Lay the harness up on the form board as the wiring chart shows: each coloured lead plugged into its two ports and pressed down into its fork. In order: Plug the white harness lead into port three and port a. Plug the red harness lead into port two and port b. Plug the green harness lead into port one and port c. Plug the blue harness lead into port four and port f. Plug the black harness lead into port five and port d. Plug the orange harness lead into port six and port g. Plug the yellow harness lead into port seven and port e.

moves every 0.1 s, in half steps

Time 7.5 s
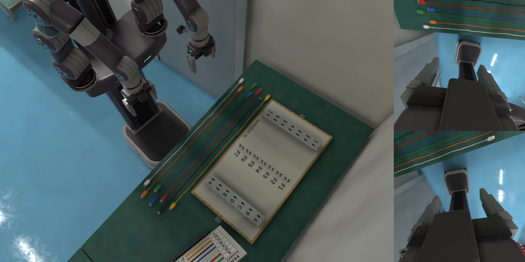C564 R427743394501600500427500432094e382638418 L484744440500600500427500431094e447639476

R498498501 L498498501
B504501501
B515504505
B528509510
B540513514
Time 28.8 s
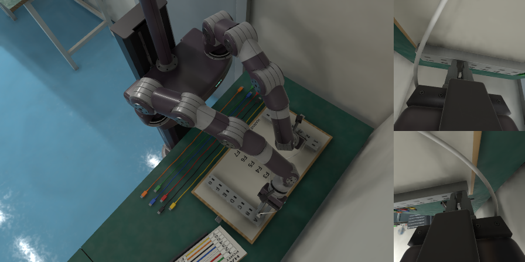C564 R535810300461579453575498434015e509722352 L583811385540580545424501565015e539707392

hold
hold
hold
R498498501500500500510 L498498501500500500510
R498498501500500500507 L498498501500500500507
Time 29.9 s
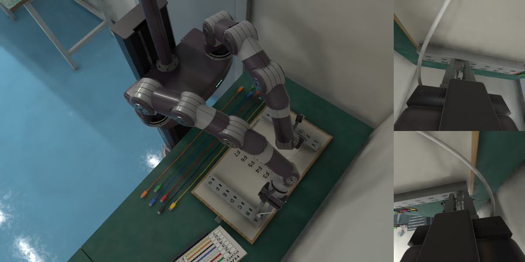C564 R536808302463581455575498434022e509718352 L582809384538582543424501565022e539704393

R514456527515500487500 L473456482485498513500
R507436524515500490500 L476438490488498511500
R497424521510500493500 L480426499492500510500
R485422520508498497500 L481422511497504507500
R470424520508490504500 L479426526506512505500
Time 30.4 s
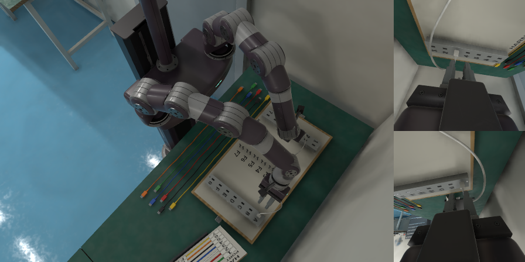C564 R537792308471589464576498435022e507696353 L576792382531589534425501566022e536685398

R437436521505472521500 L478438553522528507500
R410448525503452537500 L475448577537546509500
R395462538509436549500 L464462585546564517500
R392474551520424554500 L453476583551578528500
R397486563530422555500 L444488574549580537500
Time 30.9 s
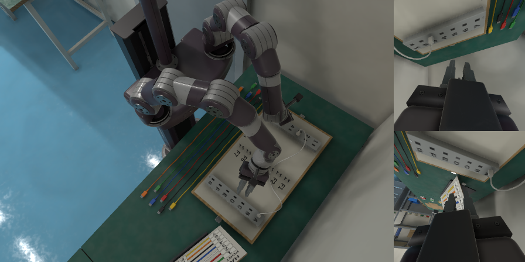C564 R514779317462581455593531479022e500677360 L567780401539581544467468589022e529672403

R400494566535422556500 L441494567548580542500
R394498558535422558500 L441498567553578542500
R386500546533424562500 L445500569556576539500
R374508532532426565500 L449508574559574540500
R364518520532428565500 L451518577560572542500
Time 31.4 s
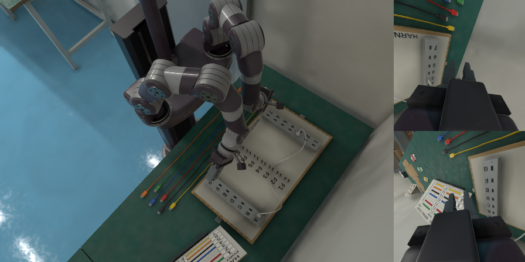C564 R484780331455573448549569553022e496671367 L552781420546572552546431556022e520671402

R358530512537430565500 L455530576558570546500
R356540506541432564500 L458540577557568548500
R365546497542434566500 L465546570557566551500
R381550489543436563500 L474548558557562551500
R406548482544438562500 L484548547556560551500
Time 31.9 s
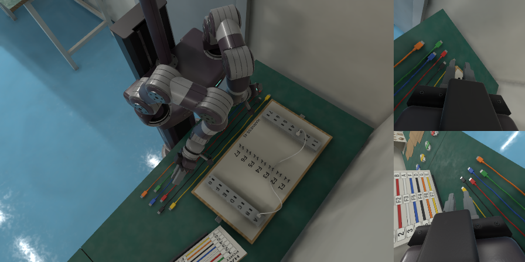C564 R448792331449564442464545582022e495689355 L542792439551564557585455474022e514687392

R430544480542442558500 L492544534553556549500
R456534482533454548500 L499534520541544540500
R477524487524466535500 L502522511529532529500
R491514494513480520500 L503512508516518516500
R497506499 L501506504504506507500
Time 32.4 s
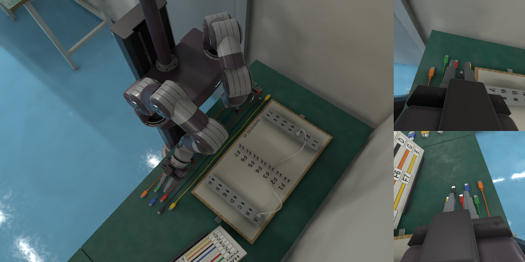C564 R437800326447560440425501567022e491704343 L542801444553560560575499434022e514701388

R500500500501498502500
hold
hold
R498502501 L499502503
R496514498 L504514509
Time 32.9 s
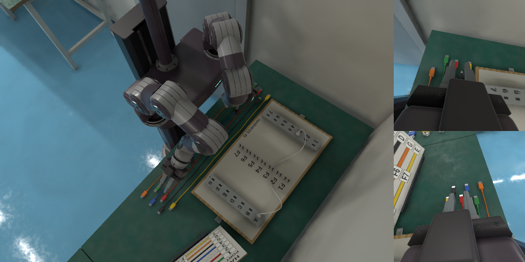C564 R437801326447560440425500566022e491705342 L542801445553560560575500434022e515701388

R493528493499500498500 L510530515
R488544489 L516546523500498500500
R487556487501498497500 L517558529
R488554489 L515556526
R492544491 L511548519498500501500
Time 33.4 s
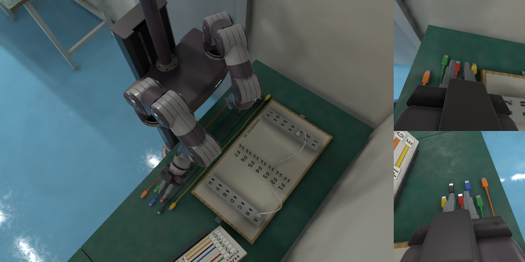C564 R434813322448560439424500566022e485717336 L546814450552560561576500435022e523716390

R495534496 L506536513
R497524499 L502526506
R498518501 L499520503
R498516501 L499516503
L501510502
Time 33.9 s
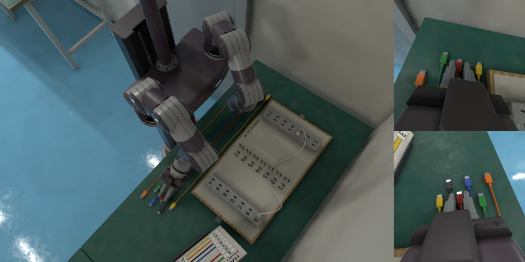C564 R433821321448560439424501565022e483724335 L547822452552560561576500435022e525723392

R501502502
hold
R499500503
L498500501
hold
L499500503
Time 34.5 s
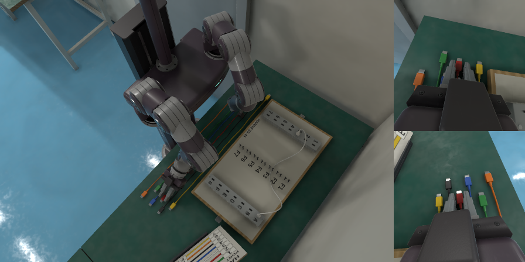C564 R433821321448560439424501565022e483725335 L547822452552560560576500435022e525724392

L502498506
L502498511
hold
hold
hold
R498498501500500500478 L500500500500500500478
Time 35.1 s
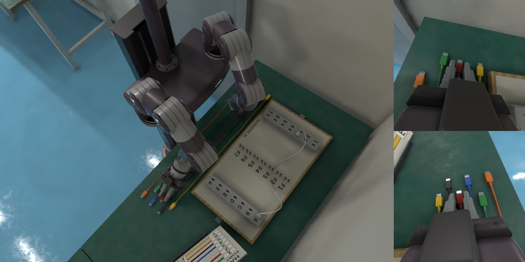C564 R433821321448560439424501565022e483725335 L547822453552560560576500435022e527724393

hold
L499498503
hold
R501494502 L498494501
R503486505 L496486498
